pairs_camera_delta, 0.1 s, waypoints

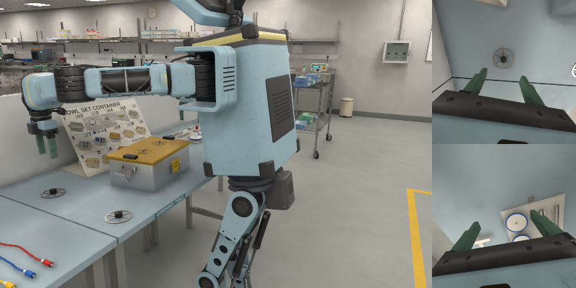R -138 -134 1737, 0 96 28, -85 -15 51, 108. L -594 30 1131, 1 95 30, 80 17 -57, 70. Base. Camera 510, 1 -96 -28

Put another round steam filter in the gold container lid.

R: position x=+12 y=+7 z=+54 rotation rx=+0.2 ry=+1.6 rz=+0.3 | L: position x=-1 y=+0 z=+0 rotation rx=-0.1 ry=-0.1 rz=+0.4 | base forward=+0 left=-1 turn_left=-0.1
